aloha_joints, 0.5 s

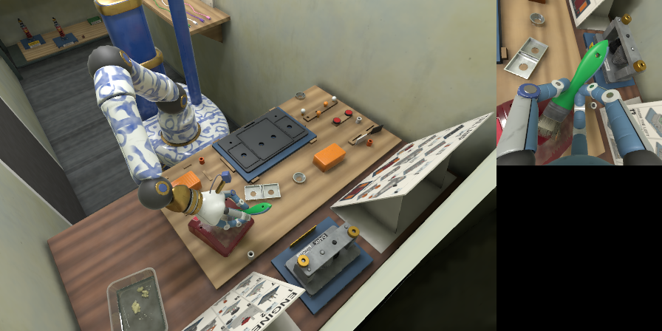R joints 58 34 39 95 35 57 -9, 576 -75 885, 38 66 -65, 82 -56 -8, 9, tips 0 -25 146, 4 5 145, -6 4 144. Torso joints 364. Base. Camera 882 -289 1574, -49 37 -79, 63 78 -2
[1.010, 0.602, 0.679, 1.663, 0.609, 0.990, -0.149, 0.06, 0.000, -0.025, 0.146, 0.004, 0.005, 0.145, -0.006, 0.004, 0.144, 0.364, 0.000, 0.000, 0.000]

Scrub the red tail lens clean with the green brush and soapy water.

[1.043, 0.739, 0.743, 1.628, 0.710, 0.942, -0.298, 0.28, 0.000, 0.011, 0.124, -0.032, -0.019, 0.103, 0.030, -0.017, 0.105, 0.364, 0.000, 0.000, 0.000]
